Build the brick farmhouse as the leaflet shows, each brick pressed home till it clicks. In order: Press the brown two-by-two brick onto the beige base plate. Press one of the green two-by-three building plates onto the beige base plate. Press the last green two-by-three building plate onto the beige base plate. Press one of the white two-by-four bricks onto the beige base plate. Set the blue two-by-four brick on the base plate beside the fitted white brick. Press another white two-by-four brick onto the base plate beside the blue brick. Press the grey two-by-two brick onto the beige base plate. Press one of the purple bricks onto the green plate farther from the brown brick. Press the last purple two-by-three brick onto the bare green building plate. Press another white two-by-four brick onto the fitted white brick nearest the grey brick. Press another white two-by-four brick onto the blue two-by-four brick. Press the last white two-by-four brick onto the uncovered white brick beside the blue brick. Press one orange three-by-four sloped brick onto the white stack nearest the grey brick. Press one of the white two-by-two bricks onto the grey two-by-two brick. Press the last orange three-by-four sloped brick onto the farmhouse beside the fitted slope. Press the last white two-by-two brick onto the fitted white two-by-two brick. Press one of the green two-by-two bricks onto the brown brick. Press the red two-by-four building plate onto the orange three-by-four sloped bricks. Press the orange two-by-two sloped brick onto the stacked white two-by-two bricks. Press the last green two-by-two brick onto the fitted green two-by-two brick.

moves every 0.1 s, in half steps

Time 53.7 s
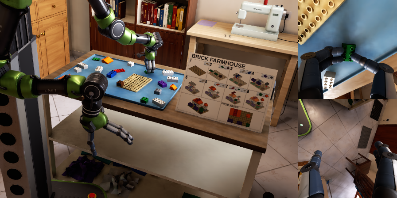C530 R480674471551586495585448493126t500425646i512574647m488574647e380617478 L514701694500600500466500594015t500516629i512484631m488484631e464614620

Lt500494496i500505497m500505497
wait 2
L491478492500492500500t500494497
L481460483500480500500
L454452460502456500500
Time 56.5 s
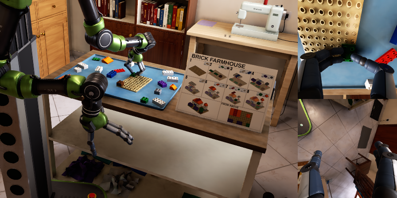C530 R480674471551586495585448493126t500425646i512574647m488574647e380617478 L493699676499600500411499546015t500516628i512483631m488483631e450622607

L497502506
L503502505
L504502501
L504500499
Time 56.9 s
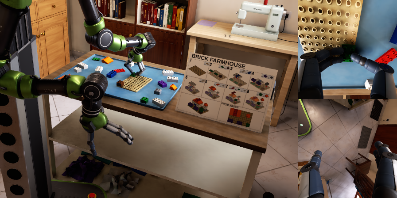C530 R480674470552586496585448493126t500425646i512574647m488574647e380617478 L493699676499600500411499546015t500516628i512484630m488484630e451622608

L501500496
L497500495
hold
L498504498
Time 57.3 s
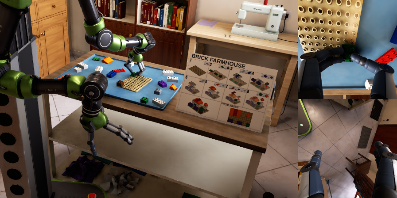C530 R480674471551586495585448493126t500425646i512574647m488574647e380617478 L493699676499600500411499546015t500516628i512484630m488484630e451622607

L498512498
L498520498
L498528498502500502500
L498534498
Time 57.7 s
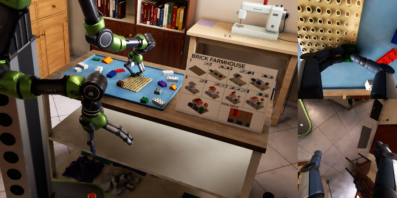C530 R480674470552586496585448493126t500425646i512574647m488574647e380617478 L493700676498600501411498546015t500516627i512483630m488483630e451622608

L498532498
hold
hold
L498526498
L498514498
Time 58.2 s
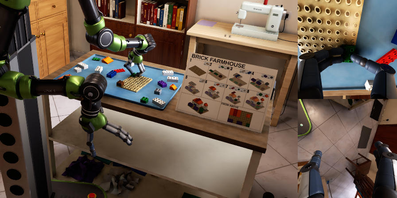C530 R479675470552586496585448493126t500425646i512574647m488574647e380617478 L493701676498600502411497546015t500516626i512483629m488483630e452622608

L498502498496500497500
R501498504 L498500498
hold
hold
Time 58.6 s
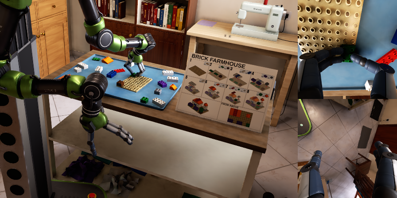C530 R480674471552586495585448493126t500425646i512574647m488574647e380617478 L493700676498600501411498546015t500516627i512483630m488483631e451622608

hold
hold
L498500498t500497499i500503499m500503499
L498498498t500500499i500500499m500500501
L498496498t500502500i500498500m500498500
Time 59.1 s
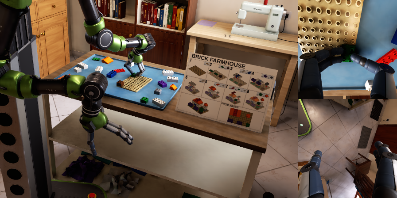C530 R480674471551586495585448493126t500425646i512574647m488574647e380617478 L493700676499600501411499546015t500516627i512483630m488483631e451622608

L498490498t500503500i500497500m500497500
L498470500502498498500t500505500i500495500m500495499
L496448501507492497500t500507501i500494500m500494499
L482440509516466487500t500506502m500495500
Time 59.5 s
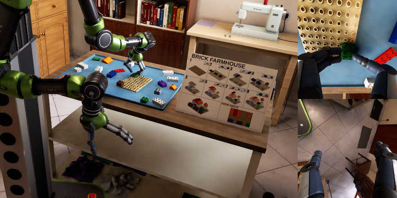C530 R480674471551586495585448493126t500425646i512574647m488574647e380617478 L493698676499600501411499546022t500519627i512480630m488480631e450623607

L468446519526438476500
L455460529530410468500t500502501
L448470534526396466500
L445478537520388465500
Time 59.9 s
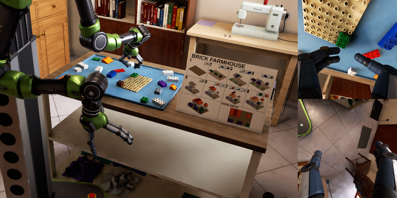C530 R480674471551586495585448493126t500425646i512574647m488574647e380617478 L487689680510598518401509507031t500524629i512476630m488476631e444625603

L445484539512386464500
L444486541509386461500
L444488541505386458500
L444490543503386458500
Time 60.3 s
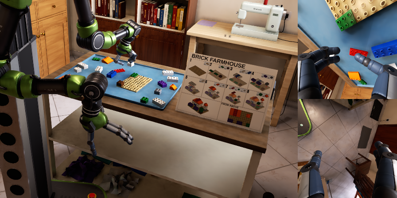C530 R480674471551586495585448493126t500425646i512574647m488574647e380617478 L479687687515594531419530450031t500525629i512476630m488476631e441625604

L444490541501386458500
L444492543497388455500
L444492543495388455500
L444494543494388452500
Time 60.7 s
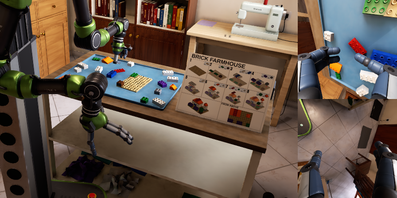C530 R480674471551586495585448493126t500425646i512574647m488574647e380617478 L472686693515591540463542417031t500525629i512476630m488476631e437625606

L444496543494388452500
L444496543492390452500
L442498543490390452500
L444498543488390451500
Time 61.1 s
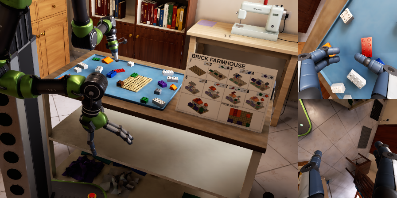C530 R480674471552586495585448493126t500425646i512574647m488574647e380617478 L462686702512589545536538415031t500525629i512476630m488476631e433625607

L444498543488388451500
L444498545488388451500
L444500543486388451500
L444500543486390453500
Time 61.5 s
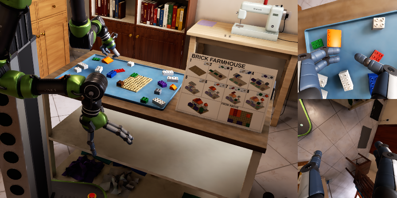C530 R480674471552586495585448493126t500425646i512574647m488574647e380617478 L453686709508589544586516451031t500525629i512476630m488476631e430625607

L444500543483390455500
L444502545483388459500
L444504545481388458500
L446504546480386462500
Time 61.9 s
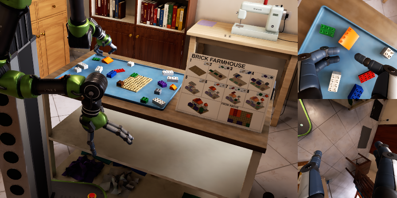C530 R480674471552586495585448493126t500425646i512574647m488574647e380617478 L445686717504592538599492510031t500525629i512476630m488476631e428625608

L446506546478386464500
L448508546475386467500
L448510546472386471500
L447514548469388477500
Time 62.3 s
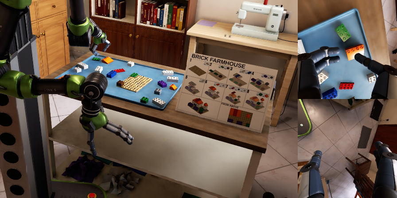C530 R480674471552586495585448493126t500425646i512574647m488574647e380617478 L436688724501597526572481567031t500525629i512476630m488476631e428623612

L450516546464392482500
L459522542464408488500
L470524532464428494500
L483518519474456498500
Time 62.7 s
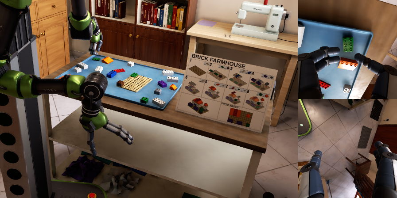C530 R480674471552586495585448493126t500425646i512574647m488574647e380617478 L429692731500600506527494596031t500525629i512476630m488476631e427618626

L491508507486476500500
L496502499
hold
L500498498
